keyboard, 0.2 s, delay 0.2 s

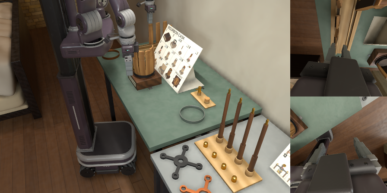R -92 575 989, 0 100 0, 4 0 -100, 94. L 10 676 1831, -1 100 -2, 27 -1 -96, 24. Base. Camera 1684, -2 60 80, 100 4 0

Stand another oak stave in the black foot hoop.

L> d1
